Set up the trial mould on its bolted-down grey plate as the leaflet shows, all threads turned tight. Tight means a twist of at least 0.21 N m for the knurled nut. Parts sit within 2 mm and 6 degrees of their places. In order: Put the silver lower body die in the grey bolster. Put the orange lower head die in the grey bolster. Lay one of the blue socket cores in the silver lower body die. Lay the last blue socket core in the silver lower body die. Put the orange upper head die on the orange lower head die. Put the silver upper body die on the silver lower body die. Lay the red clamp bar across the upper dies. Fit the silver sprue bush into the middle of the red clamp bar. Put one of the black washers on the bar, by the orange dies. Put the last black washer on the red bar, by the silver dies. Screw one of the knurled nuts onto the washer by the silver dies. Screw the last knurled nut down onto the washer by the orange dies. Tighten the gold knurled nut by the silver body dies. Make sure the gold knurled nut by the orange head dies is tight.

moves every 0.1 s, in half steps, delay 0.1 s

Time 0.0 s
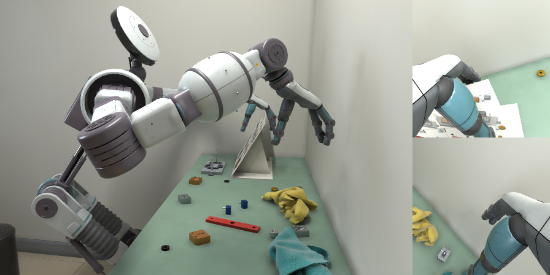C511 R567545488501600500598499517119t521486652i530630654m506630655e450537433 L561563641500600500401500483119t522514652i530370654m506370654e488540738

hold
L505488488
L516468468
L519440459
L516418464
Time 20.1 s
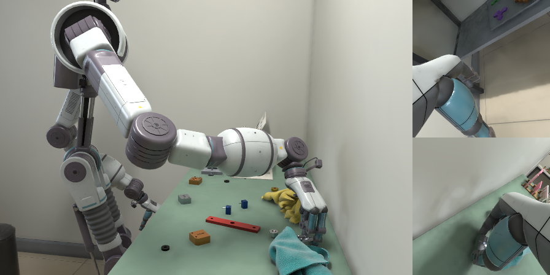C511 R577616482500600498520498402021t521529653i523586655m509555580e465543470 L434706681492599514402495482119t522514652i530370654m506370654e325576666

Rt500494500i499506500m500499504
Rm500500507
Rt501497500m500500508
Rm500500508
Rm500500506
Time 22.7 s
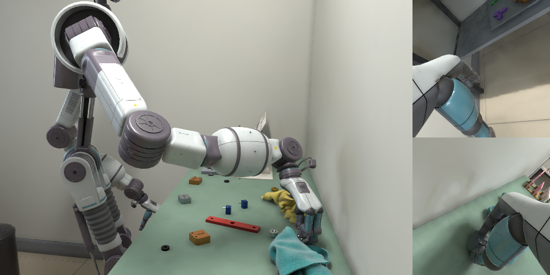C511 R574616482500600498523498403017t522532653i523584654m509554589e461541466 L434706681492599514402495482119t522514652i530370654m506370654e325576666

R498448507500494500500m500500496
R494420521500488500500i504476493m500500496
R484424551500482500500
R470456586500482500500m500500496e496494493
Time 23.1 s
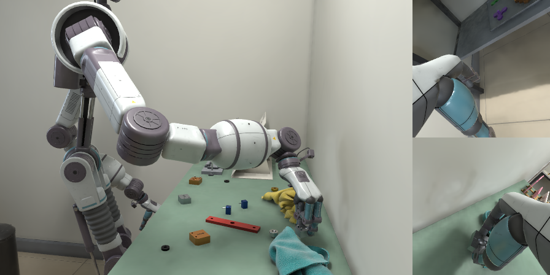C511 R573605484501600498528498404017t521532653i523584654m509554583e460538462 L434706681492599514402495482119t522514652i530370654m506370654e325576666

R461484612501482502500e500512508
R463488620501482502500e506520519
R463488620501482502500m500502499e509522524
R463488620500482500500e513524530
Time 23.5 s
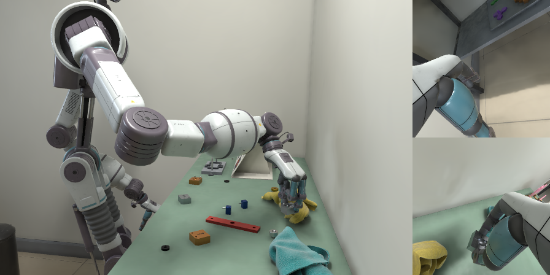C511 R565599506501600498541498409017t521532653i523584654m509554580e460539463 L434706681492599514402495482119t522514652i530370654m506370654e325576666

R461490620501482502500e515528535
R462488618502480501500e518528539
R462488618502480501500e519528542
R460492618501482502500e523530549
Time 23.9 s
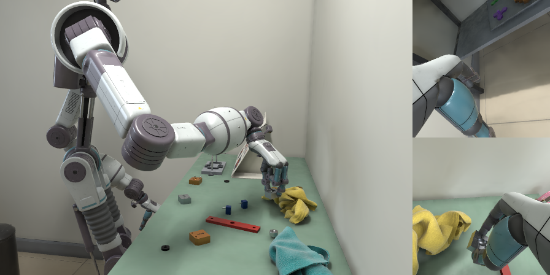C511 R557596532502600499554498416018t521532653i523584655m509556579e463545470 L434706681492599514402495482119t522514652i530370654m506370654e325576666

R462488618500482500500e525528555
R462488618500482500500e526528559
R460488618501482502500e527528563
R460490618501482502500e528528567
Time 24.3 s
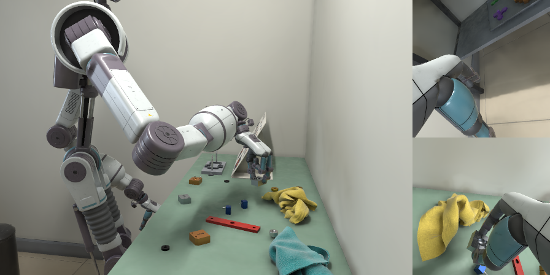C511 R549594558502600499565498424018t521532653i523584655m509556579e469551482 L434706681492599514402495482119t522514652i530370654m506370654e325576666

R463488613502482499500e526526567
R465490605500484500500t504525493e526520565
R466490602501484502500e550486554
R466488608501482502500e581448549
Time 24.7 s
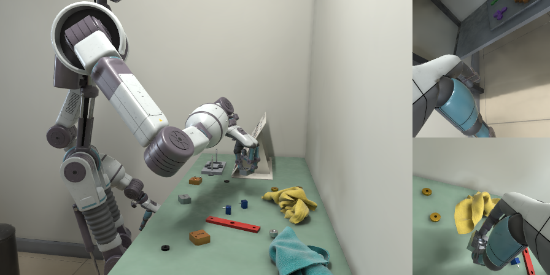C511 R540592583502600499575498433018t521532653i523584655m509556579e474557497 L434706681492599514402494482119t522514652i530370654m506370654e325576666

R465488613500482500500e592436556
R462490618501482502500e582446571
R462488618502482501500e568458582
R460486618502482501500e554468590
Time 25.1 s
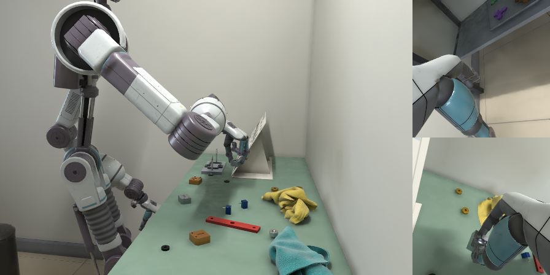C511 R532590607502600498583497444018t522532653i523584655m509556579e492546510 L434706681492599514402494482119t522514652i530370654m506370654e325576666

R460488616501482502500e541478596
R462486618501482502500e530484602
R462488618501482502500e520492602
R460488618501480502500e510498603
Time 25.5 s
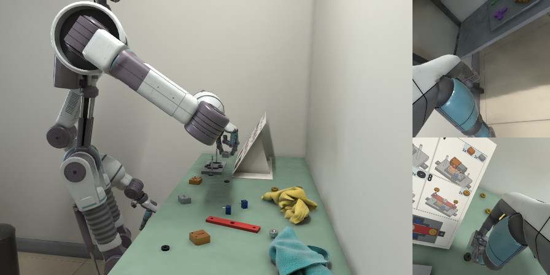C511 R524588633502600499590497456018t522532653i523584655m509556579e502540532 L434706681492599514402495482119t522514652i530370654m506370654e325576666

R462492616502480499500e503498599
R464512609502480499500e495502589
R467542591502478499500e489508568
R481576554502480499500e485520527
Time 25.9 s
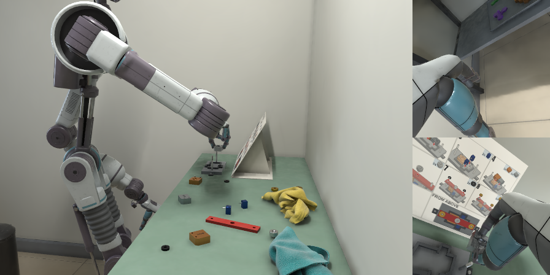C511 R515588659502600499595498470018t522532653i523584655m509556579e503540554 L434706681492599514402495482119t522514652i530370654m506370654e325576666

R494592516502484499500e484524494
R501580498502490501500e487522483
R503548495502494499500
R501520496
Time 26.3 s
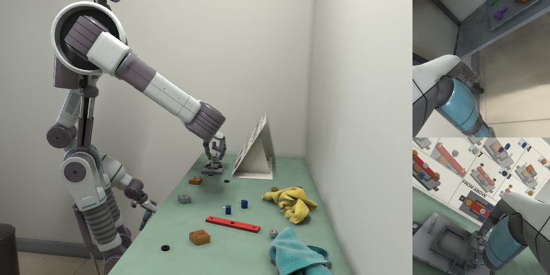C511 R513605666502600499598498482018t522532653i523584655m509556579e500544558 L434706681492599514402495482119t522514652i530370654m506370654e325576666

R498506499
hold
hold
R496502501
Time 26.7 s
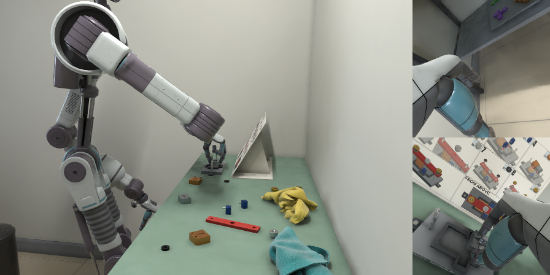C511 R513607666503600499599497483018t522532653i523584655m509556579e499545557 L434706681492599514402495482119t522514652i530370654m506370654e325576666

R491506505498500501500
R488508508496500501500
R490506507494500502500
R495506504
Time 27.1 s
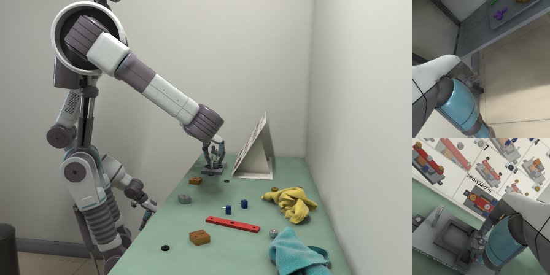C511 R511609667502600498599498483018t522532653i523584655m509556579e498546559 L434706681492599514402495482119t522514652i530370654m506370654e325576666

R498506501
R499506498
R500508500
R500510500
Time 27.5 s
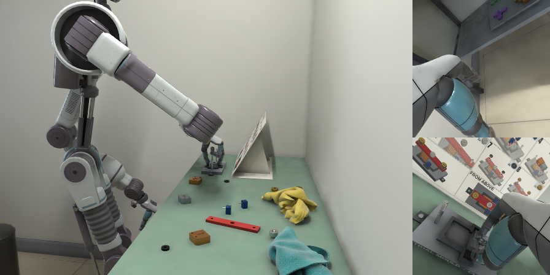C511 R510610667501600496599498483018t522532653i523584655m509556579e497546560 L434706681492599514402495482119t522514652i530370654m506370654e325576666

R500512500
hold
hold
R499498496504500499500
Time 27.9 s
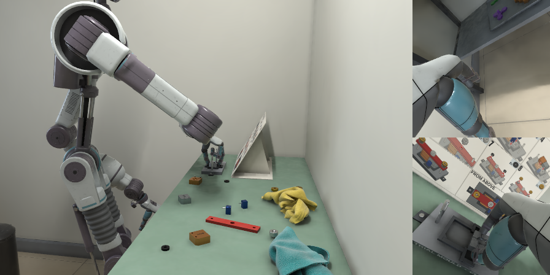C511 R511611667501600496599498483017t522532653i523584655m509556579e497547560 L434706681492599514402495482119t522514652i530370654m506370654e325576666

R499492498508500498500
R498490499515500495500
R498490501520498492500e502502466
R500494500520498492500e500502466
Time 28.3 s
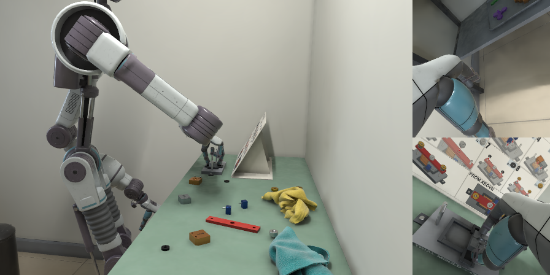C511 R510610668503600503598498483018t522532653i523584655m509556579e497548557 L434706681492599514402495482119t522514652i530370654m506370654e325576666

R500496500519500494500
hold
R498498501504500499500
hold
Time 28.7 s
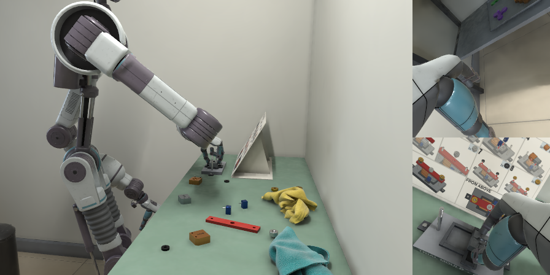C511 R510609668507599515598495483018t522532653i523584655m509556579e496549551 L434706681492599514402495482119t522514652i530370654m506370654e325576666

hold
R500500500496500501500
R501500502494500502500
R501498504492500500500
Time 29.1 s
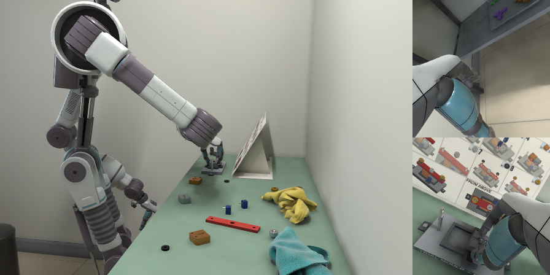C511 R510609668507599514598495483018t522532653i523584655m509556579e496549551 L434706681492599514402495482119t522514652i530370654m506370654e325576666

R501498502492500500500
R501502502
R500506500
R499508498
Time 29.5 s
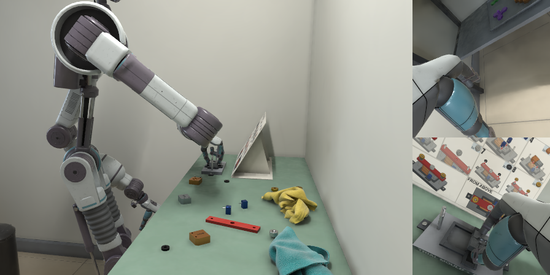C511 R511610669507599510598495483018t522532653i523584655m509556579e497548554 L434706681492599514402495482119t522514652i530370654m506370654e325576666

R499508498
R500508500
R500508500e502498501
hold
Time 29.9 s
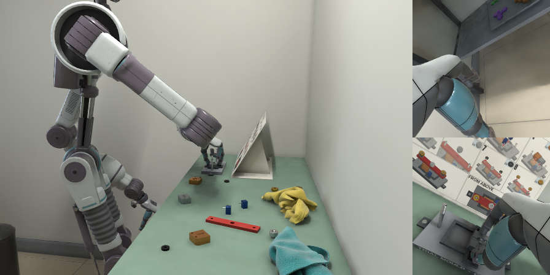C511 R511612668507599510598495483018t523532653i523584655m509556579e496549554 L434706681492599514402495482119t522514652i530370654m506370654e325576666

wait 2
R500504500t501512497i502487497
Rt499500500i500499500
Rt500499500i500501500
R500500500
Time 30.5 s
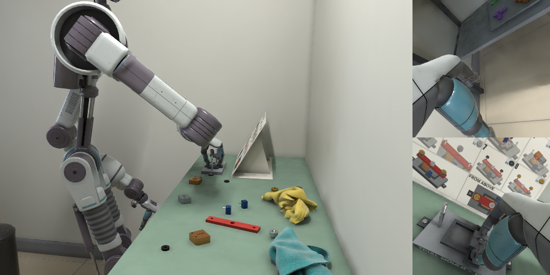C511 R511612669507599510598495483020t523531653i523585655m509556579e496549554 L434706681492599514402495482119t522514652i530370654m506370654e325576666

R500486500t500499500i500501500
R500464500
R499430498498502501500t500495500i500504500m500500501e518476505
R496406493497506503500t500492500i499508500m500499506e523468508
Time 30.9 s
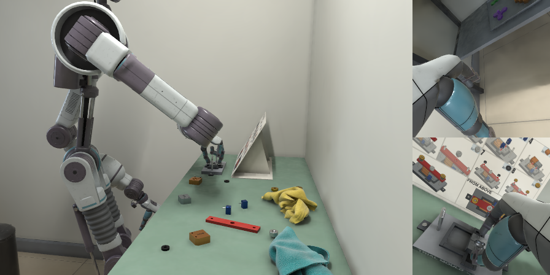C511 R511607668507599510598495483022t523530653i523587655m509556579e497548554 L434706681492599514402495482119t522514652i530370654m506370654e325576666

R484406469495508504500t499489500i499510500m500500507e520472490
R468428436495508504500t499489500i499511499m500500507e512486465
R456460409495508504500t499489500i499511499m500500507e503502441
R449486392495506504500t500491500i500509500m500499506e497508426
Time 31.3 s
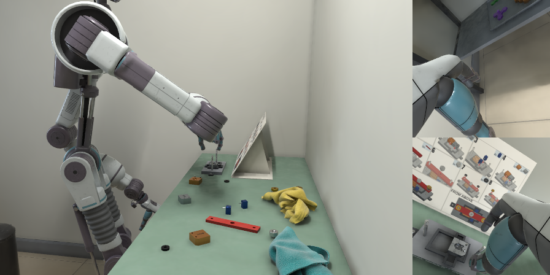C511 R506589659505600507597497478040t522517653i522599654m509556587e501543551 L434706681492599514402494482119t522514652i530370654m506370654e325576666

R446498389494506502500t500494500i500505500e517468426
R446502389494508502500m500499502e544424439
R448506390493508504500e547414446
R450524396492508507500e529438452
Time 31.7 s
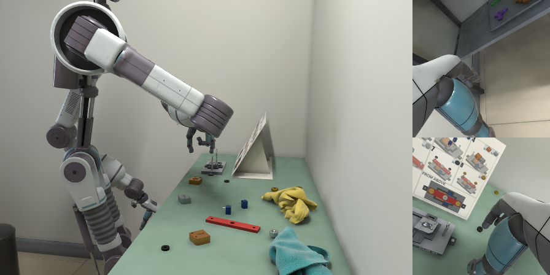C511 R494588635505600505596496473050t522510653i522606654m509554592e505536535 L434706681492599514402495482119t522514652i530370654m506370654e325576666

R462552424493508504500e504482465
R478578454493508504500e485520479
R489574478e483530493
R498548494497504503500e489518499
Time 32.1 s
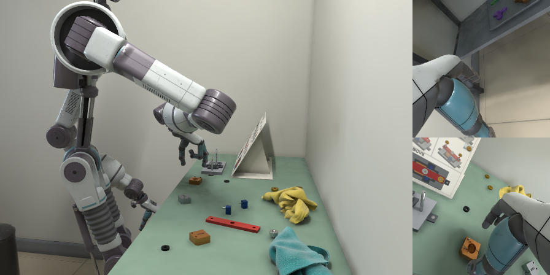C511 R487601620502600500595498468050t522510653i522606654m509554593e507531527 L434706681492599514402494482119t522514652i530370654m506370654e325576666

R500524500
hold
hold
hold
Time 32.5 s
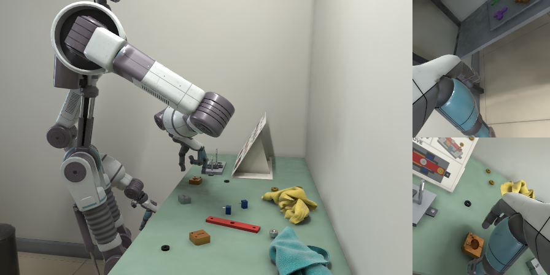C511 R487606620501600500594499467050t522510653i522606654m509554593e505533527 L434706681492599514402495482119t522514652i530370654m506370654e325576666

R504508499499498498500t500503500i500497500
R508518498t500507500i500493500
R511534495t500510500i500491500
R511544495t500511500i500490500
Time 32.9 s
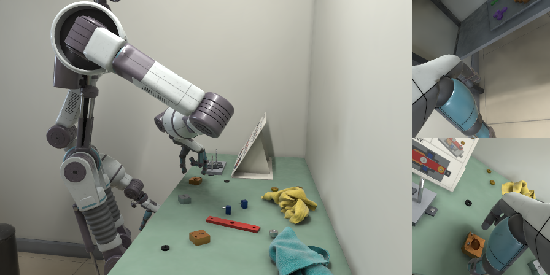C511 R488608620502600499595498467043t521514653i522601654m509554593e505534526 L434706681492599514402495482119t522514652i530370654m506370654e325576666

R507540496t500511500i501489500e495508497
R502526499t500510500i501489500
R502512499500498500500t500509500i501491500
Rt500497500i500501500
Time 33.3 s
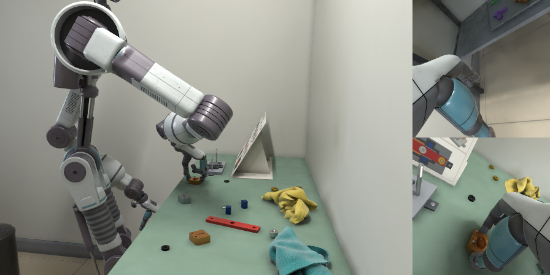C511 R489616619502600499595498468025t521526653i522590655m509554592e504536526 L434706681492599514402495482119t522514652i530370654m506370654e325576666

Rt501506499i501492499m500500499
R498502501t502516496i502483496m500499496
Rt502524494i503476494
R500498500m500500496
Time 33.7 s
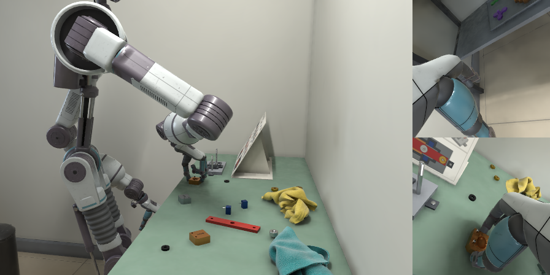C511 R489616619502600499595498468023t522527653i522588654m509554590e504536526 L434706681492599514402495482119t522514652i530370654m506370654e325576666

R502484499t502525494i504475494m500500496
R500464500m500500496
R500434500m500500496e516472497
R501408502500496500500m500500496e523460499
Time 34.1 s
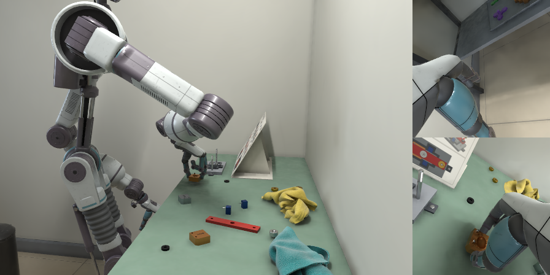C511 R489611619502600499595498468023t522527653i523587655m509554585e504535525 L434706681492599514402495482119t522514652i530370654m506370654e325576666

R505392515500494500500e528454508
R512396532500494500500m500500497e532450530
R524428566500494500500e547422574
R536464598500494500500m500501498e555390615
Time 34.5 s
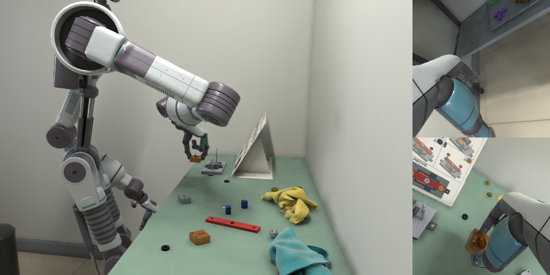C511 R491589624502600500596498472023t521527653i523587655m509554581e510525527 L434706681492599514402495482119t522514652i530370654m506370654e325576666

R542486613498494501500e548376634
R543494615498496501500e525410620
R542496611500496500500m500501499e505462594
R541496609502494499500e495490581
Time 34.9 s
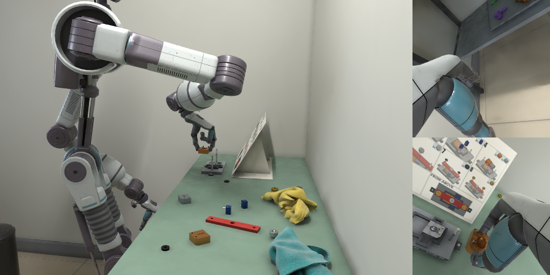C511 R500587648502600499597498476023t522527653i523587655m509555579e519503553 L434706681492599514402494482119t522514652i530370654m506370654e325576666

R541498609502494499500e490496578
R543500608502494499500e485498575
R539522601504494499500
R532548586504494499500e470564547
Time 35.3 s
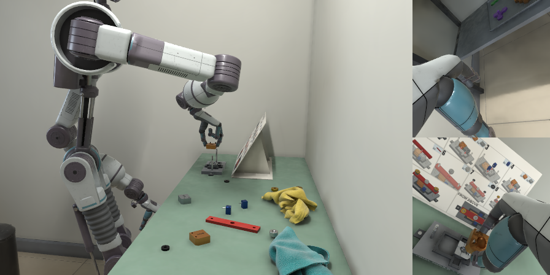C511 R509588671502600499598498480024t522527653i523587655m509556579e517502572 L434706681492599514402495482119t522514652i530370654m506370654e325576666

R517578549502494499500e465600517
R506590513502494499500e464608490
R501574498e472578483
R501546496
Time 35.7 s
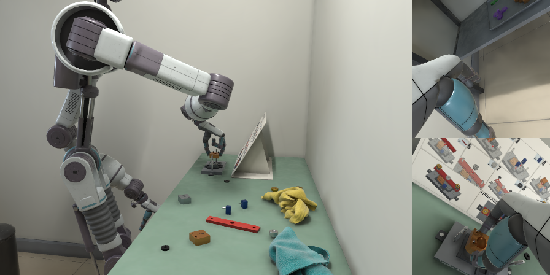C511 R513604681501600499599499484024t521527653i523587655m509556579e510519578 L434706681492599514402495482119t522514652i530370654m506370654e325576666

R499522498
hold
hold
R498500499502500499500
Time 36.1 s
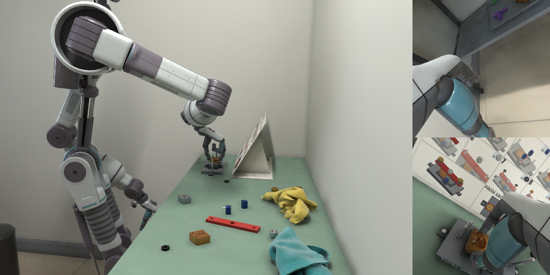C511 R513608681502600500599498484024t521527653i523587655m509556579e508524577 L434706681492599514402495482119t522514652i530370654m506370654e325576666

hold
R499500498
R502500493499502498500
R503502489497504497500
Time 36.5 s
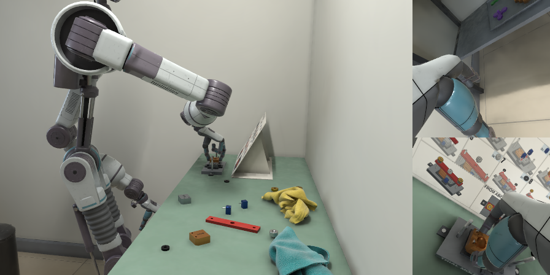C511 R513609680503600501599498484024t522527653i523587655m509556579e508524576 L434706681492599514402495482119t522514652i530370654m506370654e325576666

R502506491
R499508498
R500508500
R500506500
